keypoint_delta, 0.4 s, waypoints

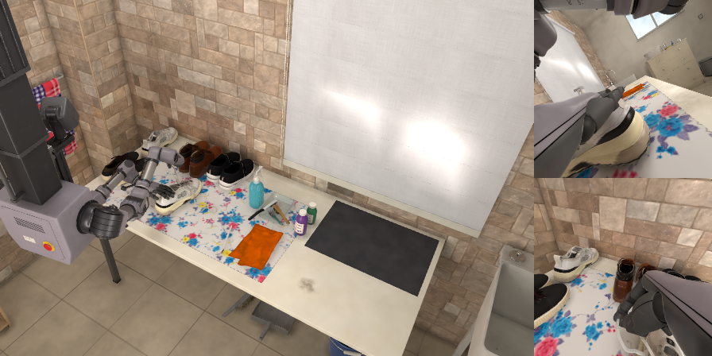R -484 1435 1811, -41 89 20, 49 3 87, 0, tips 10 45 123, 20 44 123, 5 45 63, -12 43 56, -28 40 51. L -527 1546 1637, 40 87 -29, -84 48 27, 29, tips 56 -103 74, 30 -142 98, 5 -153 102, -20 -145 97, -44 -122 85. Base. Camera 2333, 1 64 77, 100 -2 0

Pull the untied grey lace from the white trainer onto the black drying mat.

R492533483497501497513498526t503478501i502525502m500499510r500498509l501498508 L498513498500495493477512502t497499500i497506507m500500500r504513512l502500501 B500500500
